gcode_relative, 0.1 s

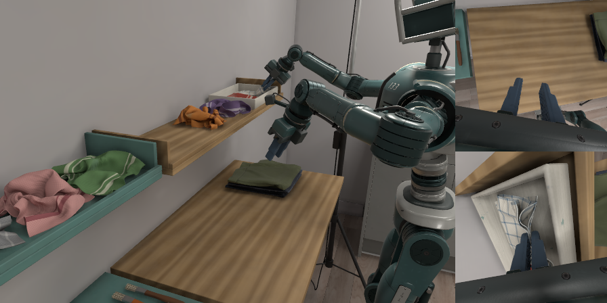R 662 -388 1209, 65 0 -76, -76 1 -65, 4. L 400 288 1151, 44 -16 -88, -34 -94 0, 28. Base. Camera 121 1249 1509, 38 -86 -33, -91 -40 1

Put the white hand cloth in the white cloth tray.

T1 G91 G1 X-1.1 Y0.1 Z-3.5 A-0.1 B1.1 C0.0 S0.0
